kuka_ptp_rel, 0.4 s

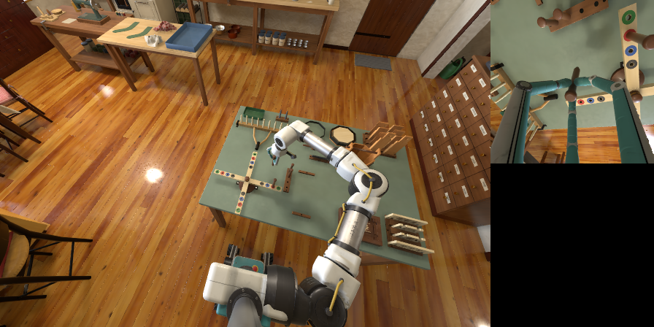R joints 101 26 -106 77 -87 70 105, 659 -43 1001, 23 6 -97, -58 81 -9, 8, tips 0 -8 198, 9 5 199, -12 7 199. Torso joints 399. Base. Camera 58 7 1909, 50 11 -86, 20 -98 0

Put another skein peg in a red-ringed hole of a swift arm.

PTP_REL {A1 -3.13, A2 -12.97, A3 2.29, A4 -16.90, A5 2.60, A6 1.72, A7 -9.24}
GRIP(5.0)
